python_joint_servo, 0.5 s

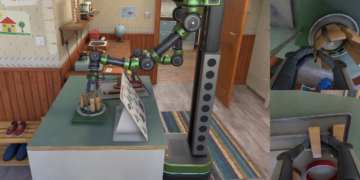R joints 7 -7 111 15 -66 157, 495 -237 28, 0 0 -100, -97 -26 0, 31, tips 0 -25 145, 12 24 146, -12 24 147. L joints 4 40 62 -37 -97 -78, 738 333 121, 24 -3 -97, -29 95 -10, 2, tips 0 10 144, 12 -9 146, -12 -9 147. Torso joints 640. Base. Camera 416 1827 790, 1 -92 -39, -100 -2 2
right.servo_j([0.116, -0.115, 1.934, 0.265, -1.154, 2.739])
right.gripper.move(0.031)
right.move_thumb(0.000, -0.025, 0.145)
right.move_index(0.012, 0.024, 0.146)
right.move_middle(-0.012, 0.024, 0.147)
left.servo_j([0.075, 0.696, 1.084, -0.639, -1.687, -1.356])
left.gripper.move(0.002)
left.move_thumb(0.000, 0.010, 0.144)
left.move_index(0.012, -0.009, 0.146)
left.move_middle(-0.012, -0.009, 0.147)
torso.move(0.640)
base.move(0.000, 0.000, 0.000)

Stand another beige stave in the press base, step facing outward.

right.servo_j([0.118, -0.114, 1.934, 0.266, -1.156, 2.737])
right.gripper.move(0.020)
right.move_thumb(0.000, -0.018, 0.146)
right.move_index(0.012, 0.018, 0.147)
right.move_middle(-0.012, 0.017, 0.147)
left.servo_j([0.075, 0.697, 1.083, -0.639, -1.687, -1.356])
left.gripper.move(0.006)
left.move_thumb(0.000, 0.013, 0.145)
left.move_index(0.012, -0.012, 0.146)
left.move_middle(-0.012, -0.012, 0.147)
